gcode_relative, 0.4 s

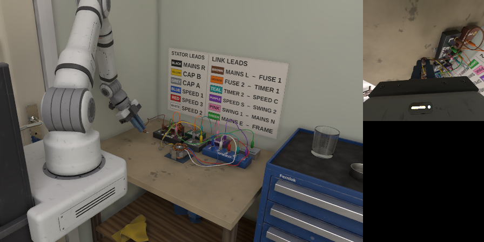R 530 172 91, 36 -44 -82, 93 11 35, 11. Base. Camera -376 -642 602, 78 52 -36, 56 -82 3

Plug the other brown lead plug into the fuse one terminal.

G91 G1 X31.1 Y2.4 Z19.4 A9.9 B-6.7 C-11.8 S0.0
